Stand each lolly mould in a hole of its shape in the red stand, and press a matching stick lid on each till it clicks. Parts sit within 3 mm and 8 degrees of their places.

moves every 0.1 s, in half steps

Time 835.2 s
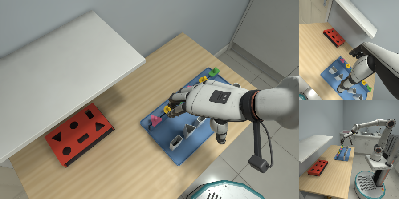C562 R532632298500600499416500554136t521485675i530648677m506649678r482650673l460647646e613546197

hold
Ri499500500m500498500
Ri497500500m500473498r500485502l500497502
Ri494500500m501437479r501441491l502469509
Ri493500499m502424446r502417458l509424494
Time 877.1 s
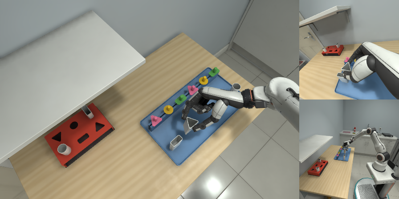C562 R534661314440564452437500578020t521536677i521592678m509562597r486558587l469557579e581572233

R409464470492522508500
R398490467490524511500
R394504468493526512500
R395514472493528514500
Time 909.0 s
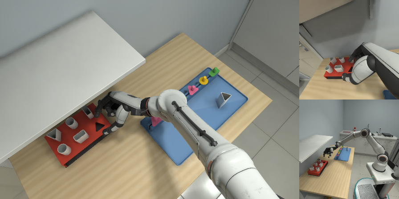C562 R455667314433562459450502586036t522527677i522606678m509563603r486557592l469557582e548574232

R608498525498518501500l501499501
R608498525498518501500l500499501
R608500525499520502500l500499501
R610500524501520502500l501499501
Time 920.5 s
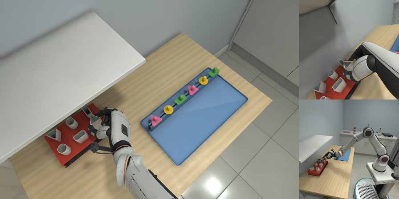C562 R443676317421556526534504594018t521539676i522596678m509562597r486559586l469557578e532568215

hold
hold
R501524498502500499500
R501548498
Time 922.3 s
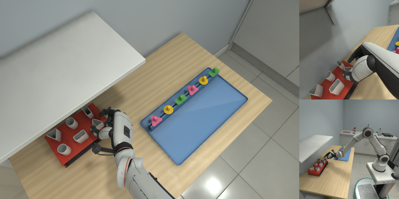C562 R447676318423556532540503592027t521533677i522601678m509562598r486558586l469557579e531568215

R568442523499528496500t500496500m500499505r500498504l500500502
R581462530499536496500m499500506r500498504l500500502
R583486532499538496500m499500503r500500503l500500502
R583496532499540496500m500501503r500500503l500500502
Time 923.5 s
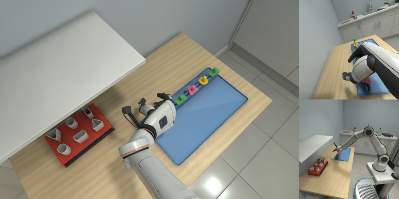C562 R502671341473563573594502534030t521531677i522603678m509562605r486557594l469555584e536566216

R582504536497540497500
R584504536498540499500
R584504536498540499500
R585504537498540499500
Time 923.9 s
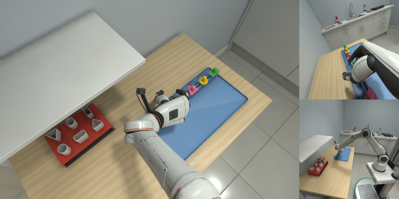C562 R521672349495565576600502506030t521531677i522603678m509562605r486557594l469555584e536572224

R583502538498538499500
R583504538498538499500
R580504535498536499500
R573504532498534499500
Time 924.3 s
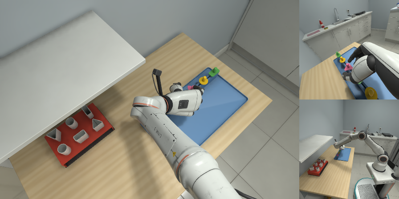C562 R539674357515567573598501478030t521531677i522603678m509562605r486557594l469555584e537581233

R554506525498526499500
R535510515500516500500
R516508504
R506502498502502499500
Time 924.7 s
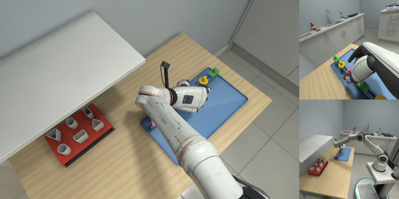C562 R546676360523567570595501469030t521531677i522603678m509562605r486557594l469555584e538587239

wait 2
R499496498
hold
R499496496
R499496496
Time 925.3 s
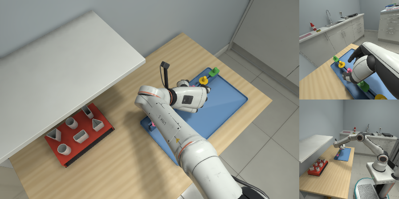C562 R545676359523567571595501468030t521531677i522603678m509562605r486557594l469555584e538588239

hold
hold
R499502498t500503500i500497500
R499508498t500505500i500494500
R499516498t500505500
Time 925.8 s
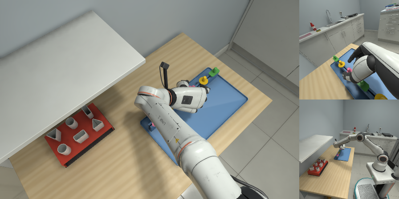C562 R545677359523567571595501468026t521534677i522600678m509562605r486557594l469555584e538588239

R499518498t500504500i500494500
R499520498t500504500i500494500
R501522498t500504500i500494500
R501520498t500504500i500494500
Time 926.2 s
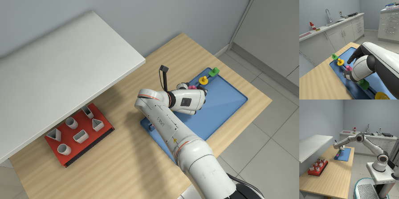C562 R545682360523567571595501468017t522539677i522592678m509562605r486557594l469555584e537591241

R501516498t500504500i500494500
R499510498t500505500i500494500
R499506498t499505500i500494500
R501502498t500505500i501494500
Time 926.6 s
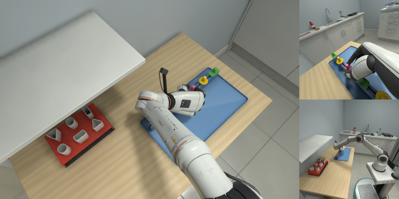C562 R545685360523567571595501468008t522544677i522585679m509562605r486557594l469555584e537592242

Rt500505500i501493500
Rt500505500i500499499
Rt500505500i500500499
Rt500502499i501493498
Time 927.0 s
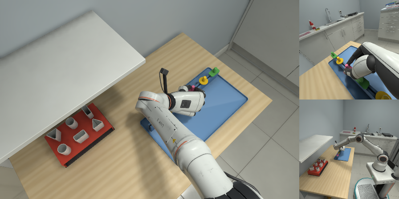C562 R545685360523567571595501468002t522549677i522583678m509562605r486557594l469555584e537592242

Rt500505498i501488498m500499496r499501497l501501497
Rm500499495r500500496l501501496
Rt500506498i501491497m500500495r500500496
Rt501507498i501492497m500500495r500500496l501501497
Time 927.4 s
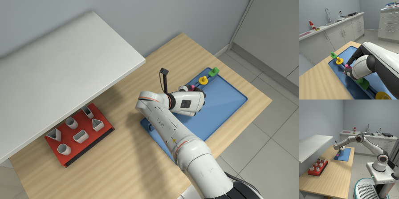C562 R545685360523567571595501468001t521548677i523580679m509562601r486557590l470556581e537592242

Rm500500496r500500496l501501497
R499494498m500500496r500501496l500501497
R499478498m500500496r500501496l500501497
R499456498
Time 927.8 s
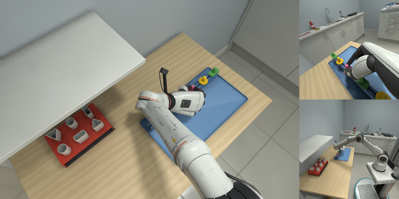C562 R545683360523567571595501468001t521549676i523580679m509562595r486558585l470558577e537591241

R501426498m500501497r499501497l500501497
R501402496
R495392491500500500500m500501498r499502498
R485396481500496500500
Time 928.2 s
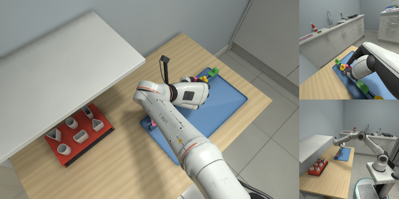C562 R545665359523567571595501469002t521548677i523580679m509563592r486559582l469559574e539582236

R461422461501490498500
R438450440505484497500
R425478427506480498500
R424496423506480498500
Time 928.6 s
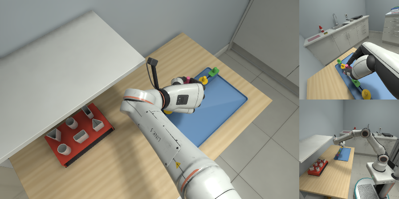C562 R532653348515565575598500480002t521548677i523580679m509564592r485560582l469559574e538571224

R424504423506480498500
R422506424504478499500
R422504424504478501500
R424504423504478501500
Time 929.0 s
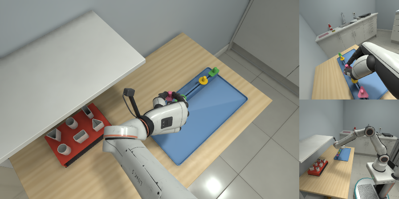C562 R515654332503561579600500496002t521548677i523580679m509564592r485560582l469559574e536564213

R422504424504478501500
R422504424504478501500
R422504426504478501500
R422504426504478501500
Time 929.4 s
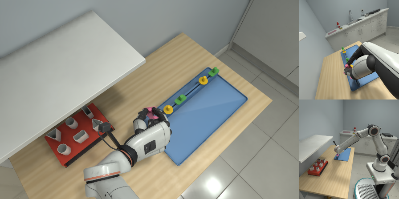C562 R499654318492558581599500510002t521548677i523580679m509564592r485560582l469559574e533560203

R425504427504478501500
R425504427504478501500
R423504428505478503500
R421504430505478503500
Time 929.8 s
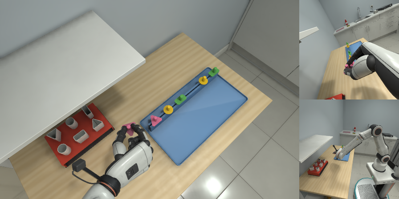C562 R479655300477555581596500528002t521548677i523580679m509564592r485560582l469559574e531559195

R416504435505476503500
R412506443505478503500
R407506454505478503500
R402508466502478501500
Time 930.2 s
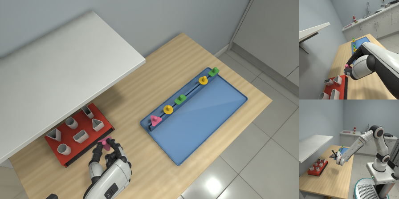C562 R459657288464551578591499542002t521548677i523580679m509564592r485560582l469559574e525561191

R397508480503480503500
R397508494503482503500
R397508511502484501500
R397506523502486501500
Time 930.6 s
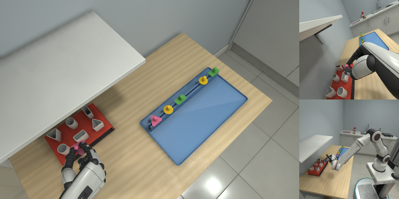C562 R435659286454549574585499553002t521548677i523580679m509564592r485560582l469559574e515568191

R398508536503488503500
R404508544501490504500
R412508548501492502500
R418506549502492501500
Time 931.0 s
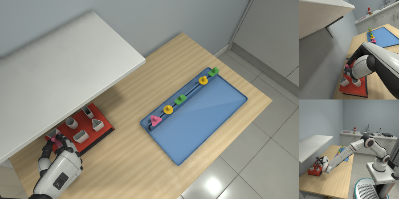C562 R413661294449548572581499558002t521548677i523580679m509564592r485560582l469559574e504582196

R438504539
R462500529501496504500
R484498517501496502500
hold
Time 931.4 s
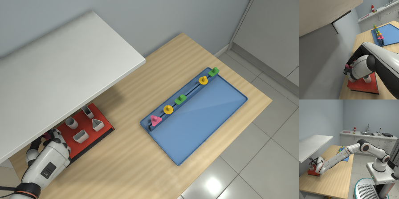C562 R403662300447547570580499560002t521548677i523580679m509564592r485560582l469559574e499590199

hold
hold
R504498501501500502500
hold
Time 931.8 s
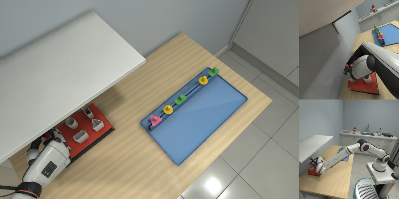C562 R403662300446547570579499561002t521548677i523580679m509564592r485560582l469559574e499590199

R501502504496500499500
R497510511486500495500
R494516516480500493500
R492520517478498489500
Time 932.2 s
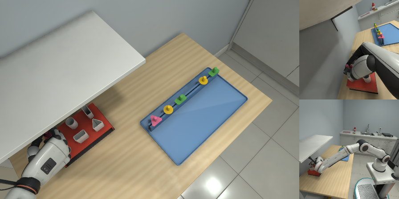C562 R402665302448554566579503561002t521548677i523580679m509564592r485560582l469559574e499592201

R492522517480498487500
R490520517482500486500
R491524513485500490500
R497532505
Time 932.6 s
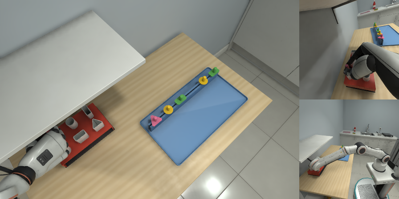C562 R400671305453567557580503561002t521548677i523580679m509564592r485560582l469559574e496600205

R502534501t502507498i501493498
R502522499
R502514499
R504510499
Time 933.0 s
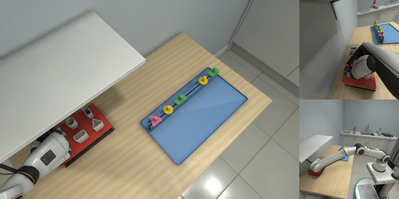C562 R400677305453568557579504561002t522548676i523580679m509564592r485560582l469559574e495602205

R504508499
R502506499499500498500
hold
hold
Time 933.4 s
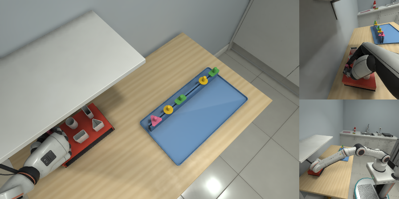C562 R400677305454568557579503561002t522548676i523580679m509564592r485560582l469559574e495603205

hold
R504498499
R502492501498500499500
R501488502492498494500
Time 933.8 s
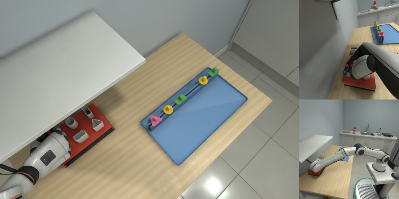C562 R400676305454569556579503561002t522548676i523580679m509564592r485560582l469559574e495603205

R501490502486498487500
R502492501489498490500
R502496501
hold
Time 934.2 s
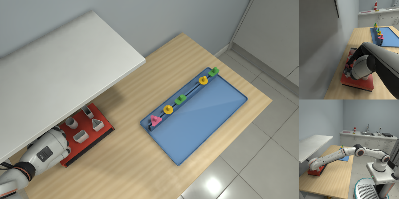C562 R400676305458575551579502562002t522548676i523580679m509564592r485560582l469559574e495605206

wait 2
Rt500507498
R504498499
R504500501
R504500501
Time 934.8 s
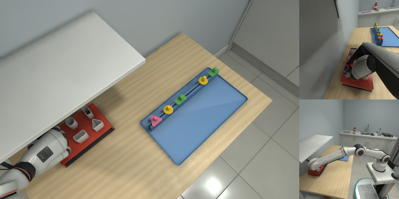C562 R400676305458575551579502562002t522548676i523580679m509564592r485560582l469559574e495605206

hold
hold
R503496497505502503500
R505496495510502508500
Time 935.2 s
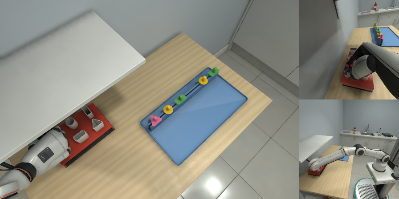C562 R400676305457573553579502561002t522548676i523580679m509564592r485560582l469559574e495604206

R503502495510500506500
R502508499505500503500
R502512499
R502508499
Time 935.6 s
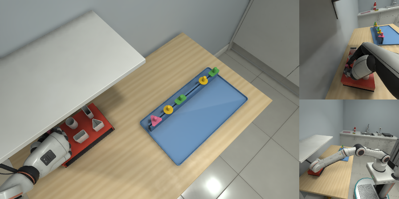C562 R400678305456570556579501561002t522548676i523580679m509564592r485560582l469559574e495603205

R502502499
hold
hold
R502512499
R502522499
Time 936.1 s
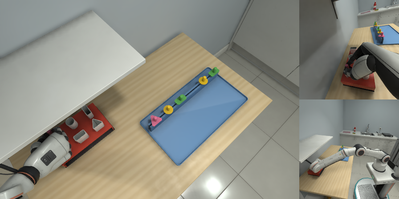C562 R400678305455570556579501561002t523548676i523580679m509564592r485560582l469559574e495604205

R501532498
R501542496
R501548496
R499552496
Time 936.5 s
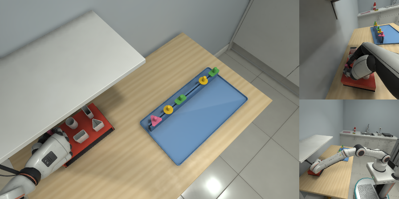C562 R400679305455568558579501561002t524548676i524579678m509564592r485560582l469559574e494605205

R499552496
hold
R499552498
hold
R499550498t498505499i500494498
R500536500t499502500i500498500
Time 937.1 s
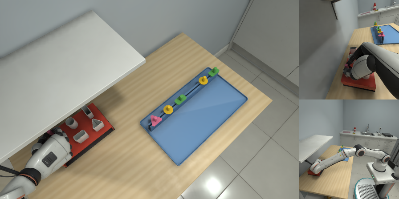C562 R400679305455568558579500561002t525548676i524579678m509563592r485560582l469559574e494605205

R502520499t500499500i500501500
R502510501t500499500i500502500
R502498501t499498500i499503500
R504480499t499497500i499503500
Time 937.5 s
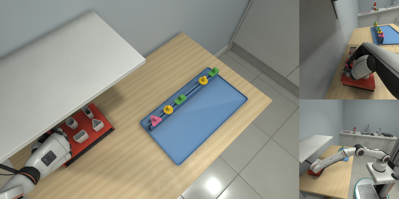C562 R400679305456570556579501561005t524546677i524581678m509563592r485560582l469559574e494604205

R512464497t499494500i498508500m500499502r500499502l500499502
R537452484t498489500i498514500m500499507l501498505
R566460470500502500500t498487500i498516500m500500506r501496505l500499505
R587474462500504500500t498492500m499501506r501496505l500501504
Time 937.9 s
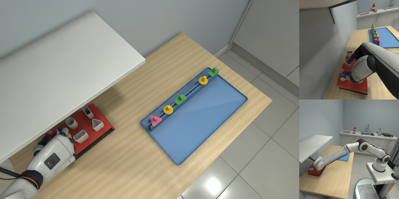C562 R410670300455569557579501561025t522533677i522597678m509563598r486556586l469557579e500591203

R597492462500506500500t499498500m499500503r500497505l500500504
R603500468500508500500m500500503r500500503
R606502478499508498500m500500503r500501502
R608502492499508498500m500500503r500501502l501499502
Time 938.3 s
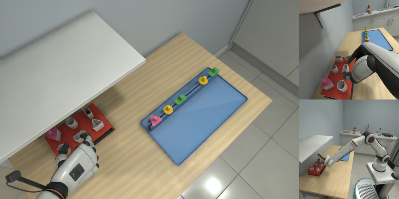C562 R432670294457569559582501558027t522533677i522600678m509563602r486555590l469557582e511574198

R608502500498510499500m500500503r500501502
R607502513499512498500r500501502
R603502522499512498500m500499502r500501502l500499501
R602506535499512498500
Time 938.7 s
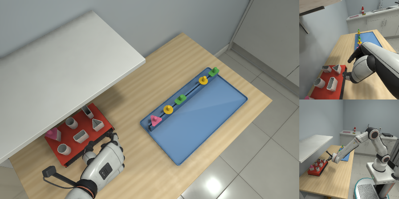C562 R455671297462569561586502552027t522533677i522600678m509562605r486556593l470556584e522565198

R599504544500512500500
R594504551500512500500
R590502557502514499500
R589502561501514498500
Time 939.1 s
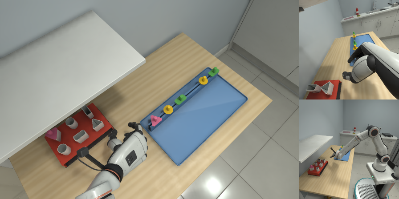C562 R475672309467569565590502544026t522533677i522600678m509561605r486557593l469556584e529562202

R587502562501512498500
R587502562500512500500
R585502562500512500500
R585502562502512499500
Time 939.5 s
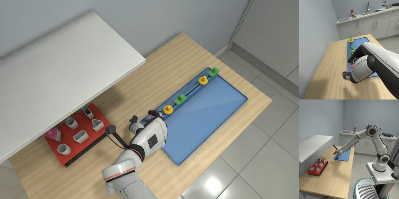C562 R493673323472569567593502537026t522533677i522600678m509561605r486557593l469556584e534562208

R585504562502512499500
R585504562502512499500
R584502560502512499500
R584500560502512499500
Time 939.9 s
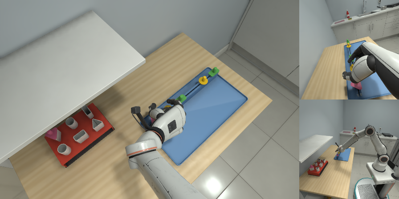C562 R512674336478568570596501529026t522533677i522600678m509561605r486557593l469556584e539564215

R584502560502514499500
R587502562502514499500
R585502562502512499500
R585500562502512499500
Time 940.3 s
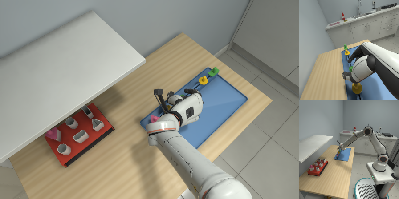C562 R531675350484568572598501521026t522533677i522600678m509561605r486557593l469556584e544567222

R585502562502512499500
R585502562502512499500
R584502560502512499500
R580500557502512499500
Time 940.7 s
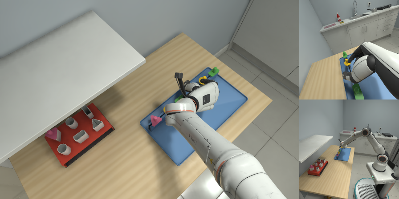C562 R550676364490568573599501512026t522533677i522600678m509561605r486557593l469556584e549572231

R572500553502510499500
R554500539502508499500
R536498526
R515498510
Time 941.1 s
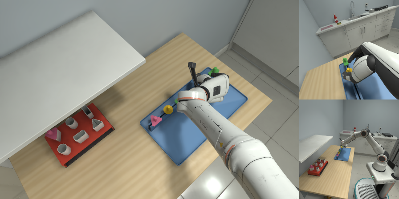C562 R560676372493568573600501508026t522533677i522600678m509561605r486557593l469556584e553577236

R504496501502502499500
hold
hold
hold
hold
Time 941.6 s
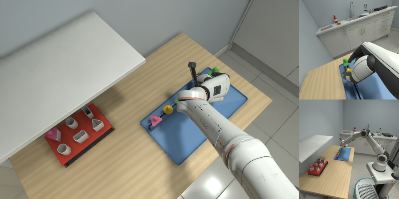C562 R561676372494567574600501507026t522533677i522600678m509561605r486557593l469556584e553577237

R497498497
R497496495
hold
hold
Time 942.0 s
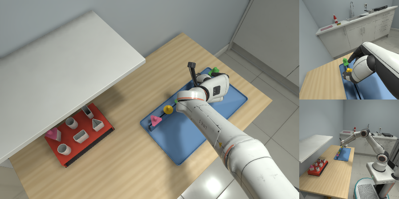C562 R560676372494567574600501507026t522533677i522600678m509561605r486557593l469556584e553577237

hold
R500506500t500505500i500494500
R500514500
R499522498t500505500i500494500
R499524498t500504500i500494500
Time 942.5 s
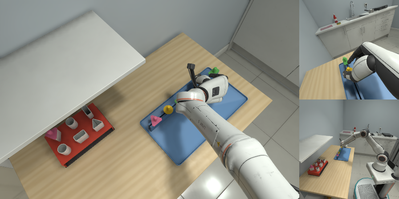C562 R560679372494567574600501507019t522538677i522594678m509561605r486557593l469556584e553579238

R501524498t499504500i500494500
R501522498t499504500i500494500
R501518496t499504500i500493500
R499512498t500504500i501493500
